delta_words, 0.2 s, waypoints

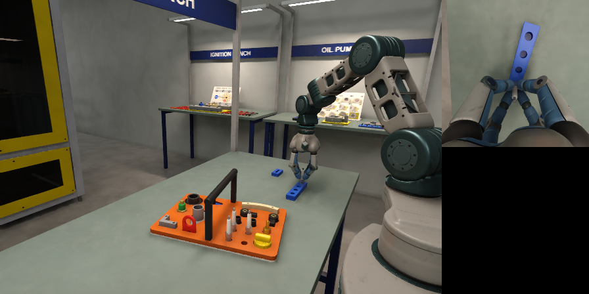R 314 355 942, 0 100 0, -45 0 89, 14, tips 0 -16 158, 17 0 158, 0 16 157, -17 0 157. Base. Camera 413, 0 26 97, 100 -1 0

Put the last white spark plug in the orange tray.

R away 1 cw 1 close 14t500503499i493500500m500498499r502500499
